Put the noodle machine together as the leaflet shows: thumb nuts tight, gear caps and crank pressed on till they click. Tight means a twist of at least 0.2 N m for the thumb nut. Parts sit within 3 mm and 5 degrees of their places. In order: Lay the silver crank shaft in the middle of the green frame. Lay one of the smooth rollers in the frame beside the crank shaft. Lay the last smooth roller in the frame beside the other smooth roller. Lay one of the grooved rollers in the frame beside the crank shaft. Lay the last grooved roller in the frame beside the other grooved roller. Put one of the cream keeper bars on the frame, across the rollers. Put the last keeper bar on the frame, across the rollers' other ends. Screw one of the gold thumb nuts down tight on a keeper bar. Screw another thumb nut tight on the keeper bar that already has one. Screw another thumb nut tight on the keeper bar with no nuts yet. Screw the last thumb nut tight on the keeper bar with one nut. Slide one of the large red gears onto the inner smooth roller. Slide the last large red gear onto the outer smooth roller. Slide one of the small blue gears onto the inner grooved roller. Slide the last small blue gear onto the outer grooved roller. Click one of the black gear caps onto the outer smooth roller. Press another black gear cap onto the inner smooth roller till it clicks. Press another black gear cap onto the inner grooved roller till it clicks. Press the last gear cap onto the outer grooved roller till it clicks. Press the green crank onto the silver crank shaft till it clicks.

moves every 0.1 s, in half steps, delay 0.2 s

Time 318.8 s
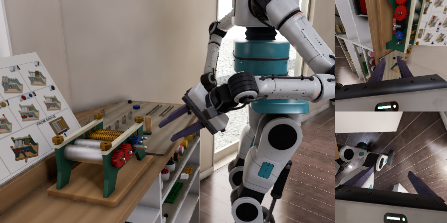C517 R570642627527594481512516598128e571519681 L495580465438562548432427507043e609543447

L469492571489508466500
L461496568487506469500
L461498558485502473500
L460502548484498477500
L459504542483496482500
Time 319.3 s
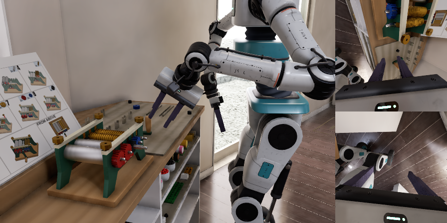C517 R570642627527594481512516598128e571519681 L487578483464582545414453518043e579535431

L458508537481496485500
L456510533480494487500e399528545
L452512535478492485500
L448516537475490483500
L445520538472490481500
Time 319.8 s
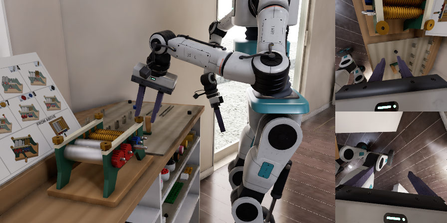C517 R570642627527594481512516598128e571519681 L477580493477593528407470521043e555535434

L445524538473490479500
L455522535477492480500
L468516529485496483500
L480510518493498488500
L493504507
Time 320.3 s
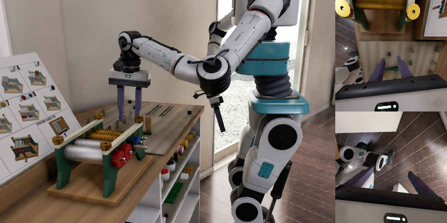C517 R570642627527594481512516598128e571519681 L463586503495600503402494517043e526538458

hold
hold
hold
B500500497
B500500489
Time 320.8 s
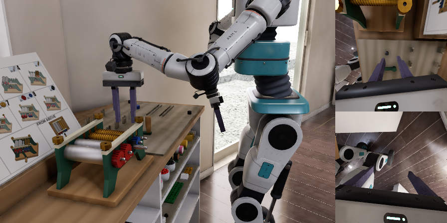C517 R570642627527594481512516598128e571519681 L461587505500600500401500516043e522537464

B500500477
L499500502 B500500464
B500500453
R502500501 L501500503 B500500444
L501500503 B500500437
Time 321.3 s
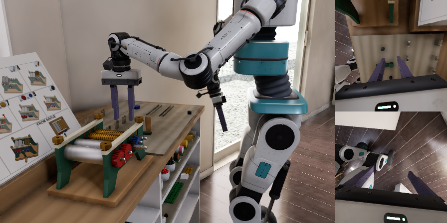C517 R575642628526594479518516597128e579519683 L458587514500600500403500523043e516537469

B500500431
B500500427
B500500425
B500500426
B500500428
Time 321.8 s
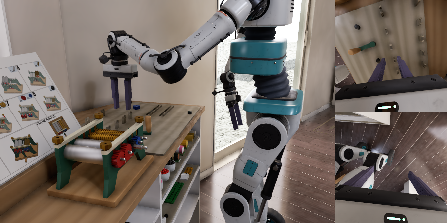C517 R595642632520594473542516589128e612519683 L453588550500600500411500546043e498537493

B500500433
B500500439
B500500447
B500500456
B500500467
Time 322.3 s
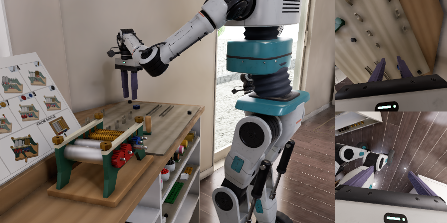C517 R618642629511594469566517574128e652519673 L459588592500600500428500570043e485537526

B500500479
L498500499 B500500491
R497500501 L498500496
L499500497
hold
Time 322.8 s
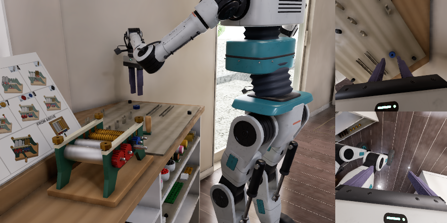C517 R625642627508594468572517567128e660519669 L463587604500600500435500576043e483537534

hold
R500500500 L500500500
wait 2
L499520502
L497542505
L496560507
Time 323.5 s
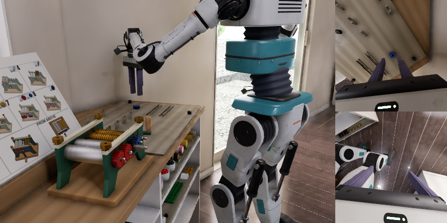C517 R624642627509594468572516568128e660519669 L463588604500600500435500576043e483537533

L497564505
L499552504
L499534502
L498516499
L500504500
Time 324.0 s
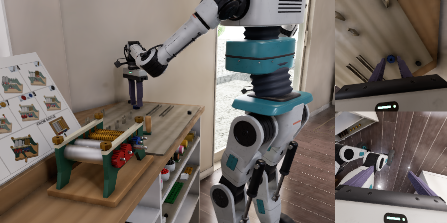C517 R624642627509594468572516568128e660519669 L462602605500600500435500576043e486541534

hold
L500500500500500500460
L500500500500500500460
L500500500500500500460
L500500500500500500465
hold
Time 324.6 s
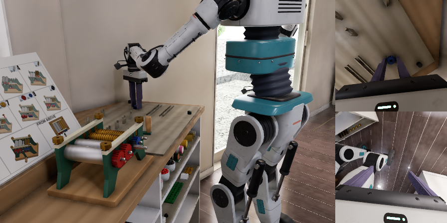C517 R624642627509594468572516568128e660519669 L462604605500600500435500576027e487542534

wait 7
L500474500
L498448499500498500500
L489432495506486502500
L477430487512474503500
L465430476522474500500e484488446
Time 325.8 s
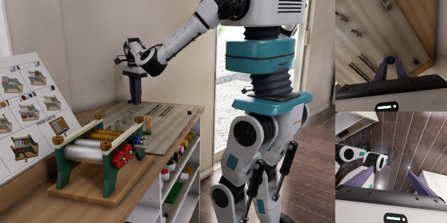C517 R624642627509594468572516568128e660519669 L462596605500600501433499574027e486540534

L458434466527478496500e485486429
L451440458529480493500e491486421
L450444449530482491500
L453446441531484490500
L456450434531486490500
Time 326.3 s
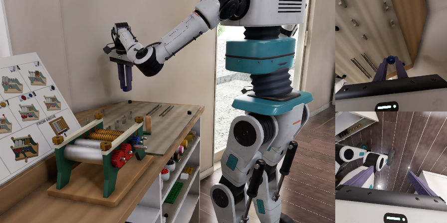C517 R624642627509594468572517568128e660519669 L451578596499597524418486555027e482537518

L458452426530484491500
L463456419528484490500
L471458415526484491500
L475460413524482492500
L480464409521482495500e545516451
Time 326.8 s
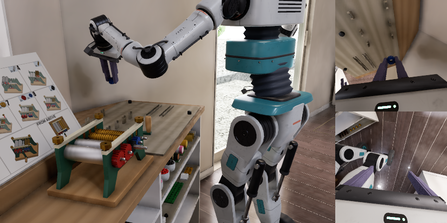C517 R624642627509594468572517568128e660519669 L439565576503586551409481537027e486534494

L487470405518482495500
L494474402515482496500
L500476401514482497500
L507480401513482499500
L512484400510480500500
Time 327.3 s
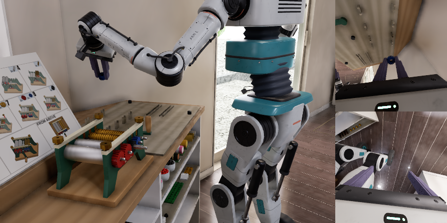C517 R624642627509594468572516568128e660519669 L435554547494573568403479515027e502539479

L520488400507480500500e559514470
L524490400506480502500e565506464
L527492400505480503500e569508469
L530496402506480506500e577502468
L535498403504480508500e580504474
